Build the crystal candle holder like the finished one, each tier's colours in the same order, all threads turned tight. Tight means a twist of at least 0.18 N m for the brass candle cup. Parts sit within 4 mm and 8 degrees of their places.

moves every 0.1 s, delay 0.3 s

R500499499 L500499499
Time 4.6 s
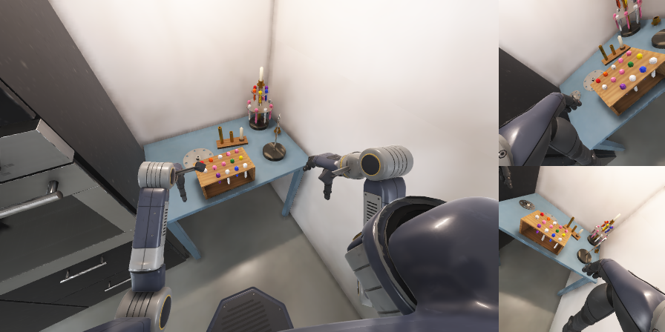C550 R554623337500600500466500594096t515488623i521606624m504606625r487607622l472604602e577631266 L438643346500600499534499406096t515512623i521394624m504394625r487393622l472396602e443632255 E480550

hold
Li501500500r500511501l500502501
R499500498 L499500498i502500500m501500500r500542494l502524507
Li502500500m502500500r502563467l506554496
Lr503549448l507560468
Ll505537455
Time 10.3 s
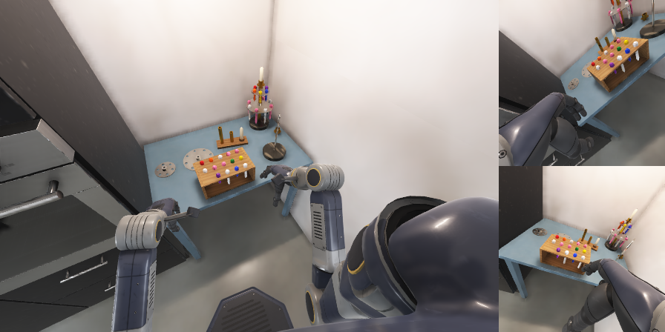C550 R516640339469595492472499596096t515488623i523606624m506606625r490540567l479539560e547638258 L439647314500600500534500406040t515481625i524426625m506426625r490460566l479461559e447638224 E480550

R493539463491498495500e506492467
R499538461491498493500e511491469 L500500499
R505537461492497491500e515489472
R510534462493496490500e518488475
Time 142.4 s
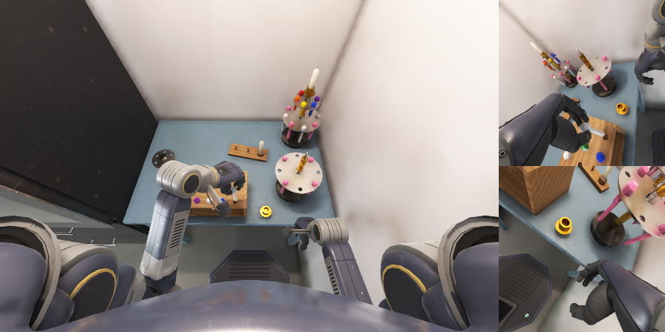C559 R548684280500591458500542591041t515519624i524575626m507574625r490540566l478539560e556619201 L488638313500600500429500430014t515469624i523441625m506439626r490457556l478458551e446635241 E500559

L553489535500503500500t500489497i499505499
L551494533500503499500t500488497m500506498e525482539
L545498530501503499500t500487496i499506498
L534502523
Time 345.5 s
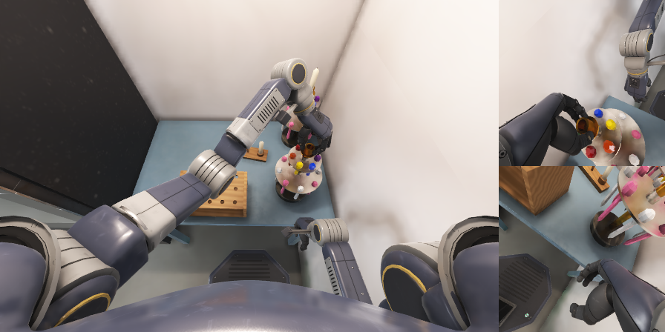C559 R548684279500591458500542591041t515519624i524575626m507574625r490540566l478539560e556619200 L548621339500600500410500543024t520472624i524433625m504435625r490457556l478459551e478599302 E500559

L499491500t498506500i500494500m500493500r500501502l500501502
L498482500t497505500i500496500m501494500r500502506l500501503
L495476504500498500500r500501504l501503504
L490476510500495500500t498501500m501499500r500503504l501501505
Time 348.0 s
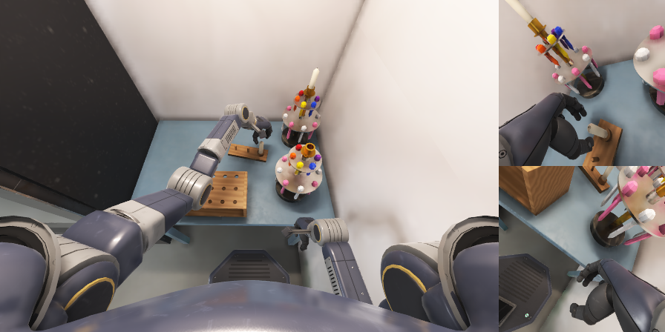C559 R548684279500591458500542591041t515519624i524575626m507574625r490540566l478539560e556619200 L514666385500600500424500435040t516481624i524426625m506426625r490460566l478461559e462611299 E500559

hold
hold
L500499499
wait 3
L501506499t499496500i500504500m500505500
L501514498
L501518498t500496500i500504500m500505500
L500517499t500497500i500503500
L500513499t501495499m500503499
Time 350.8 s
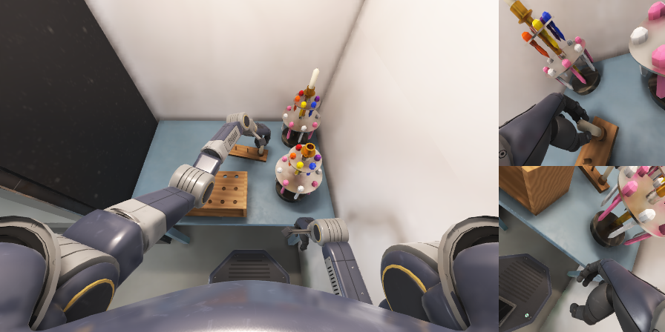C559 R548684279500591458500542591041t515519624i524575626m507574625r490540566l478539560e556619200 L515676385500600500424500435016t515470625i524439626m506439625r490460566l479461560e464610300 E500559

L500484498r500500497
L500472497l500500498
L502461496i499507498m500506498r500500497l500500498
L506451491t501488496m500506497l500500498
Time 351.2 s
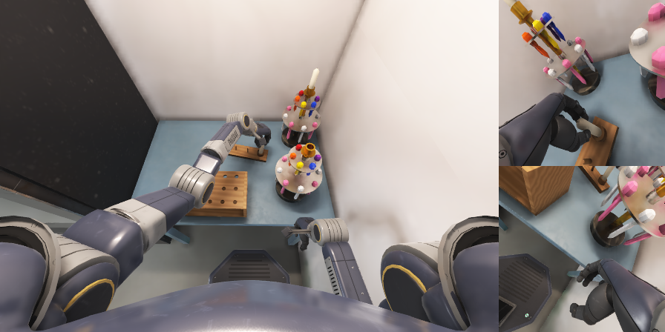C559 R548684279500591458500542591041t515519624i524575626m507574625r490540566l478539560e556619200 L515674385500600500424500435014t515467624i524437625m506439625r490460563l479461557e464610300 E500559

L510446485r500499497l500499498
L514444479l500499498
L517446476
L519448473499501500500r500499498l500499498
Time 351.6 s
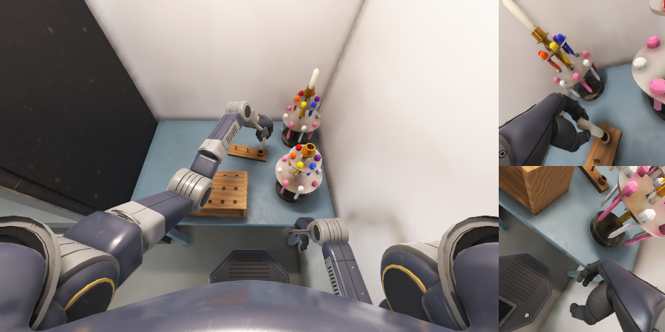C559 R548684279500591458500542591041t515519624i524575626m507574625r490540566l478539560e556619200 L516659383500600500424500435014t515467624i524438626m506440625r490460560l479460554e462612298 E500559

L520449472
L522451470
L523452468i498508497m500502500r500498499
L524454466
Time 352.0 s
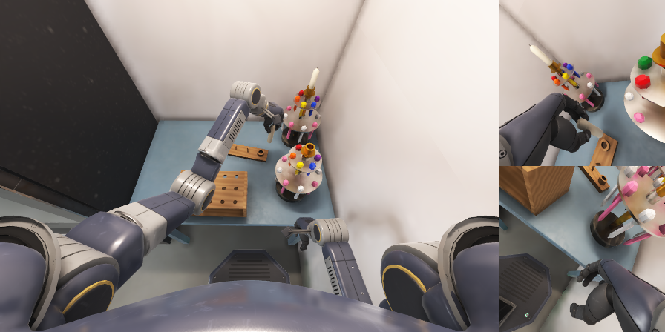C559 R548684279500591458500542591041t515519624i524575626m507574625r490540566l478539560e556619200 L523635374500600500424500435013t515467624i524438626m506440625r490459557l478459552e464613297 E500559

L524455466
L525458465
L526461464
L524468466
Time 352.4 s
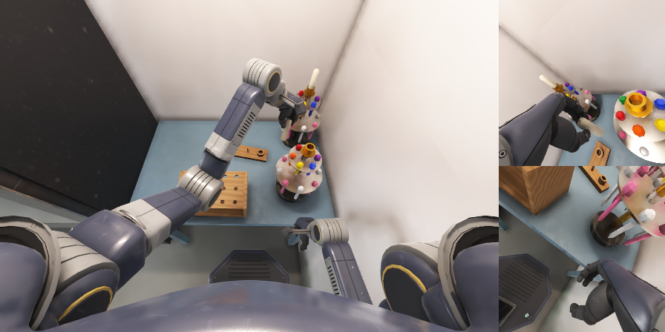C559 R548684279500591458500542591041t515519624i524575626m507574625r490540566l478539560e556619200 L533614360500600500424500435012t515466624i524437626m506441625r490457556l478458551e470609299 E500559

L521477469
L514491478
L507504488
L502507495
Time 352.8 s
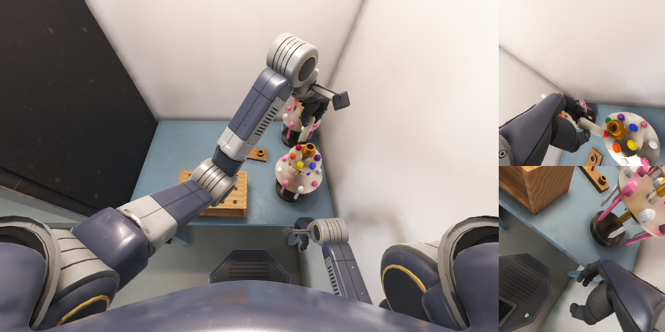C559 R548684279500591458500542591041t515519624i524575626m507574625r490540566l478539560e556619200 L544598346500600500424500435012t515466624i524437625m506441625r490457556l478458551e479602300 E500559

hold
hold
Lt503489497i498509497
hold
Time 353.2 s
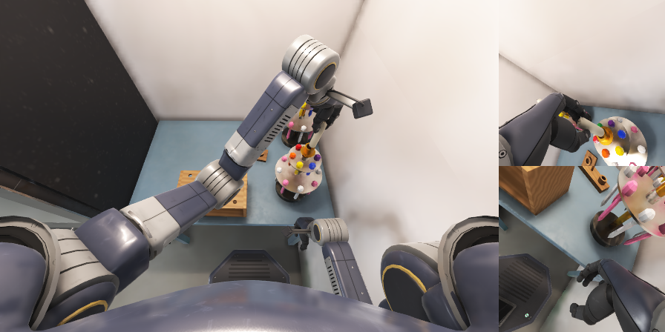C559 R548684280500591458500542591041t515519624i524575626m507574625r490540566l478539560e556619201 L549597340500600500424500435012t515466624i524437625m506441625r490457556l478458551e482602298 E500559

hold
hold
hold
hold
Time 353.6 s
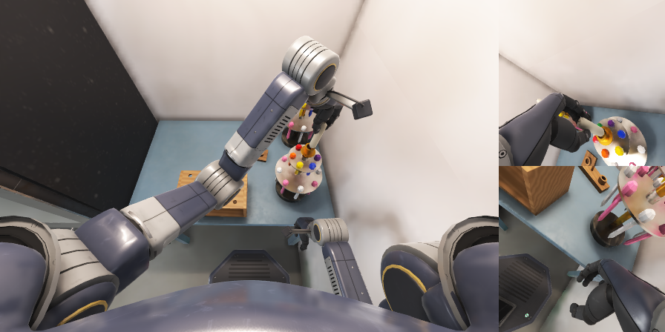C559 R548684280500591458500542591041t515519624i524575626m507574625r490540566l478539560e556619200 L549597339500600500424500435012t516466624i524437625m506442625r490457556l478458551e482602298 E500559

L498499499
hold
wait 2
L497500499
L495502500501500499500
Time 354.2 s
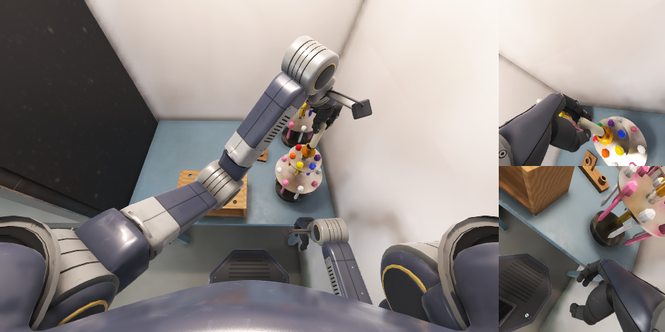C559 R548684280500591458500542591041t515519624i524575626m507574625r490540566l478539560e556619200 L549597340500600500424500435012t516466624i524436625m506442624r490457556l478458551e482602298 E500559

L495503500
L496504499501500499500t501489496i499510497
L498504499
L499505499
L499505499
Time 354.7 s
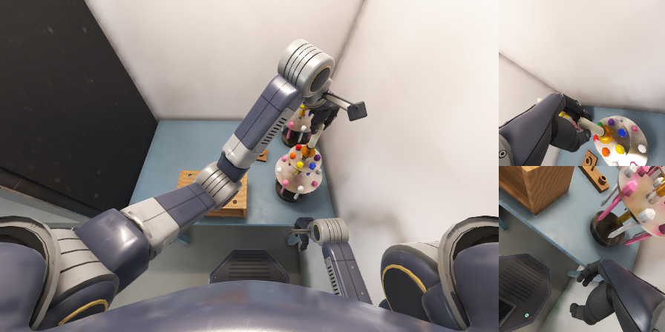C559 R548684280500591458500542591041t515519624i524575626m507574625r490540566l478539560e556619200 L547598340501600500424501435012t516466624i524436625m506442624r490457556l478458551e481604297 E500559

L499506499
L499499499
hold
hold
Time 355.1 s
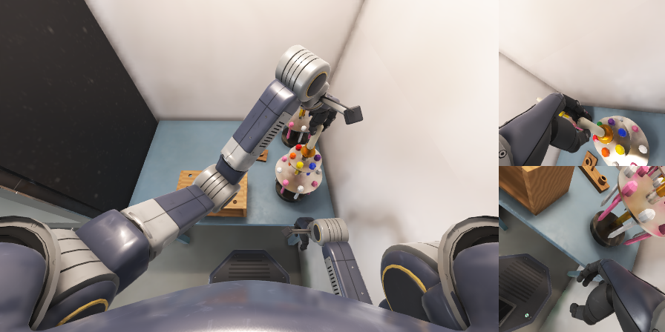C559 R548684280500591458500542591041t515519624i524575626m507574625r490540566l478539560e556619201 L547600340502600501424502435012t516466623i525437625m506442624r490457556l478458551e480605297 E500559

hold
hold
hold
hold
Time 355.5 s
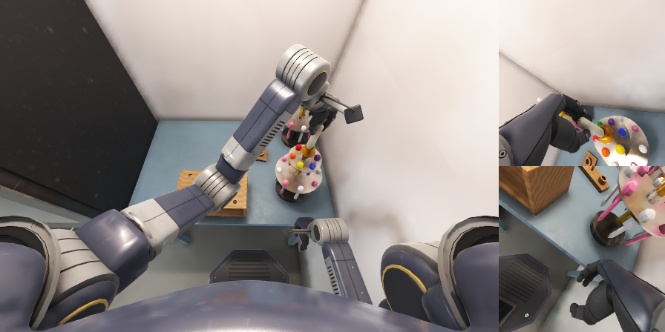C559 R548684280500591458500542591041t515519624i524575626m507574625r490540566l478539560e556619200 L547600340502600501424502435012t515466623i525437625m506442625r490457556l478458551e480605297 E500559

L500498499
hold
L501499499
L500501499
L499503499
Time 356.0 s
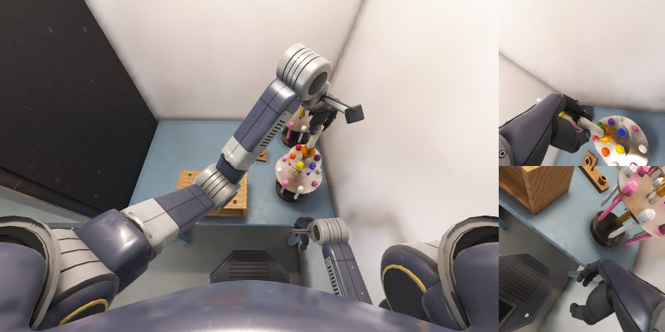C559 R548684280500591458500542591041t515519624i524575626m507574625r490540566l478539560e556619200 L548600340501600501424502435012t515466623i525437625m506442625r490457556l478458551e480605297 E500559

L499504499
L499505499t502490498i497511497
L499505499
L499505499
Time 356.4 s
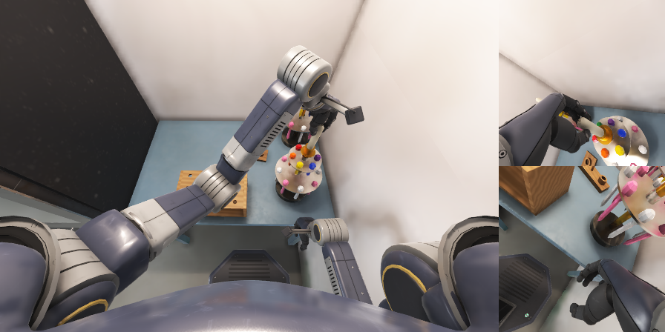C559 R548684280500591458500542591041t515519624i524575626m507574625r490540566l478539560e556619200 L548601340501600501424502435012t515466623i525437625m506442625r490457556l478458551e480605297 E500559

L499504499
L499504499
L499505499
L499505498m500501500
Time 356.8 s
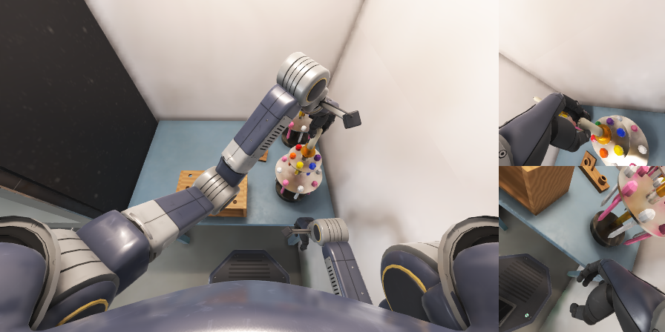C559 R548684280500591458500542591041t515519624i524575626m507574625r490540566l478539560e556619200 L548603340501600501424502435012t516467624i524437626m506442625r490457556l478458551e479607296 E500559

L499504498
hold
hold
Lt501493498i499506498m500500499
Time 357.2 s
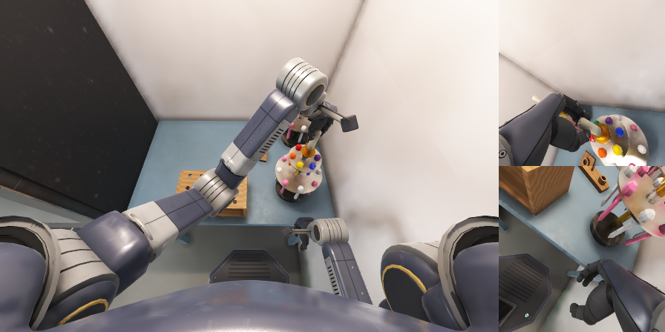C559 R548684280500591458500542591041t515519624i524575626m507574625r490540566l478539560e556619200 L548605340501600501424502435012t516467624i524437626m506442625r490457556l478458551e479608295 E500559

L499500499500499500500t500499500i500501500m500500499
Lt500501500i500499500m500499500
L499500499500498500500t500503500i500498500m500497501
Lt500504500i500497500m500496501
L499498499t500506500i500494500m500492501r500501501l500501501
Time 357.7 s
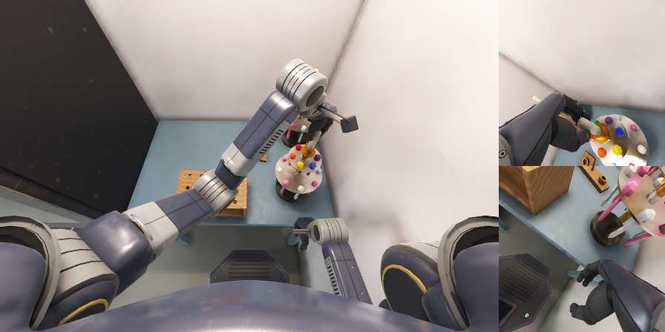C559 R548684280500591458500542591041t515519624i524575626m507574625r490540566l478539560e556619201 L548606340501600501425502434014t515468624i524436626m506442624r490457556l478458551e479608295 E500559

L499490499t500508500i500494500m500490500r500501502
L499480498t500506500m500492500r500502506l501502505
L500474495500499500500r500501504l501501504
L502471489r500501506l501502504
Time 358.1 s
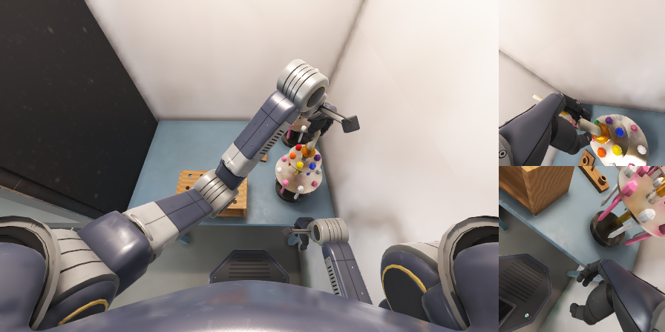C559 R548684280500591458500542591041t515519624i524575626m507574625r490540566l478539560e556619200 L548605340501600501426501433025t515473624i524431626m506435625r490458556l478459551e479608295 E500559

L501472471500500500500r500501505l500501504
L496475453500501500500l500500504
L485485444500501500500l501500502
L474496445500501500500r500500501l501500501e490512496
